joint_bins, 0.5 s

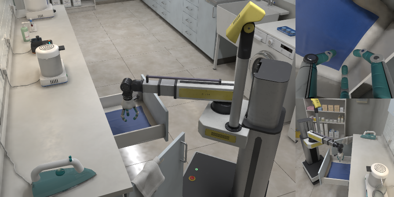R joints -16 77 77 0 -90 -118, 621 167 755, 0 0 -100, -70 72 0, 50, tips 0 -33 146, 29 16 146, -28 16 147. Torso joints 521. Camera -251 1560 1963, 39 -74 -55, -90 -44 -3

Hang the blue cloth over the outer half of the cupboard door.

128 128 128 128 128 128 90 128 128 128 128 128 128 128 128 128 88
